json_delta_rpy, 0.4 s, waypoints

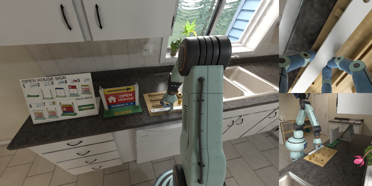R 331 -322 28, -1 0 -100, 90 -44 -1, 17, tips 0 -28 146, 4 8 143, -9 8 142. Base. Head -37 41. Camera 39 159 634, 60 -45 -66, -60 -80 0

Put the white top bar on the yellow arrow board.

{"arm": {"position": {"x": 8.1, "y": 17.3, "z": 40.6}, "rotation": {"roll": 0.3, "pitch": 0.4, "yaw": 0.0}, "grip": 0.02, "thumb": {"thumb_x": 0.0, "thumb_y": 17.1, "thumb_z": -7.1}, "index": {"index_x": -1.9, "index_y": -16.2, "index_z": -5.0}, "middle": {"middle_x": 1.0, "middle_y": -9.1, "middle_z": -2.0}}, "base": {"forward": -0.1, "left": -0.2, "turn_left": 0.0}, "head": {"pan": 0.1, "tilt": 0.0}}
